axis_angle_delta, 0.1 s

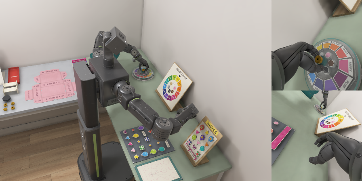R 418 -323 118, 0 0 -100, 35 94 0, 45, tips 12 11 105, 20 68 105, 5 68 105, -8 34 55, -18 33 50. L 524 375 47, -1 2 -100, -88 47 2, 35, tips 12 -15 104, 20 -64 106, 5 -63 105, -9 -34 53, -19 -34 48. Base. Camera -395 -1153 1265, 38 67 -64, 89 -45 5

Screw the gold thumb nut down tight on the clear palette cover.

right position: 0.0 0.0 0.0; gripper: 4.4; thumb: 0.0 0.0 0.0; index: 0.0 0.1 0.0; middle: 0.0 0.0 0.0; ring: 0.0 0.0 0.0; little: 0.0 0.0 0.0
left position: 0.0 -0.3 0.1; rotation: -0.03 -0.03 1.00 23.0; gripper: 3.6; thumb: 0.0 0.0 0.0; index: 0.0 0.0 0.0; middle: 0.0 0.0 0.0; ring: 0.0 0.0 0.2; little: 0.0 0.0 0.1
